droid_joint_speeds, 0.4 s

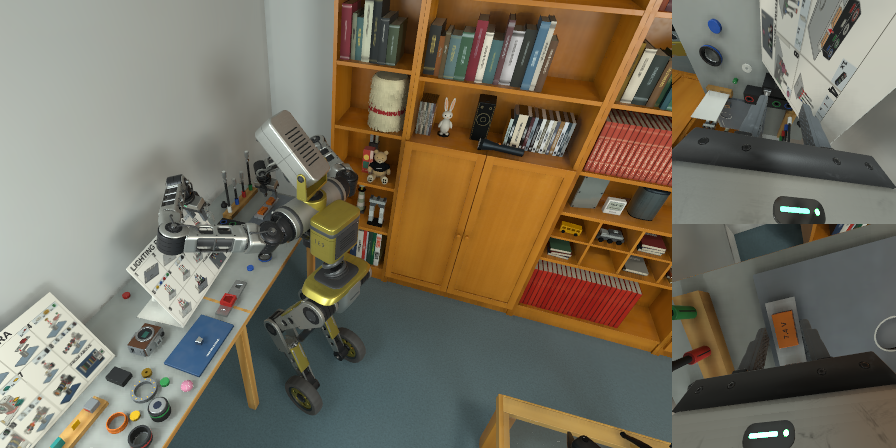R joints 97 32 -117 83 -99 79 126, 526 -242 65, 11 -33 -94, -95 -32 0, 45. L joints 123 60 -114 105 -63 73 -31, 442 225 244, 11 -33 -94, 95 32 0, 45. Torso joints 323. Base. Camera -739 913 1227, 46 -63 -62, -79 -61 3

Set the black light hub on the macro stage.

[0.17, 0.04, 0.11, 0.07, 0.17, 0.15, -0.49, 0.34, 0.00, 0.00, 0.00, 0.00, 0.00, 0.00, 0.00, 0.59, 0.000, 0.000, 0.000, 0.000]
